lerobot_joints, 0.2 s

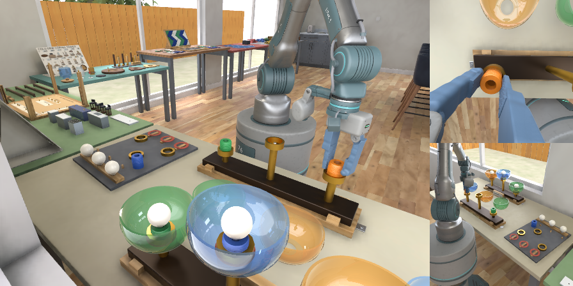R joints -68 21 113 0 46 -120, 208 448 151, 1 0 -100, 15 -99 0, 36. Torso joints 119. Base. Camera 737 805 484, -43 -79 -44, -88 47 1
{"j1.pos": -68.5, "j2.pos": 20.7, "j3.pos": 113.1, "j4.pos": -0.4, "j5.pos": 45.8, "j6.pos": -120.0, "grip.pos": 40, "t1.pos": 119.3, "forward.pos": 0.0, "left.pos": 0.0, "turn_left.pos": 0.0}

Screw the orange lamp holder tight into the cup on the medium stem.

{"j1.pos": -69.3, "j2.pos": 20.2, "j3.pos": 113.9, "j4.pos": -0.2, "j5.pos": 45.3, "j6.pos": -93.7, "grip.pos": 30, "t1.pos": 119.2, "forward.pos": 0.0, "left.pos": 0.0, "turn_left.pos": 0.0}
